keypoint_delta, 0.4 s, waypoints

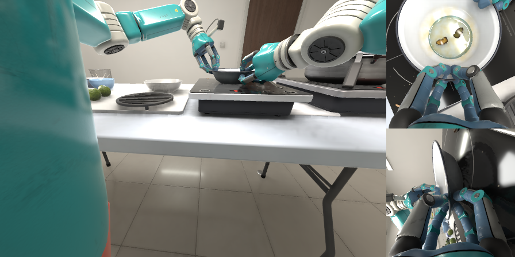R 162 22 429, -25 30 92, -62 68 -39, 9, tips 0 -8 122, 15 0 121, 0 15 121, -8 0 123. L 78 17 540, 47 84 -28, 16 -39 -91, 2, tips 0 8 122, 7 0 122, 0 -8 123, -8 0 122. Camera 876, 0 44 90, 100 0 0

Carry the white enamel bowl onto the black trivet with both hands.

R489482494495503498507491505t500515490i481500489m500479488r524500483 L488483492500502505501498497t500485491i479499486m501525482r522499483
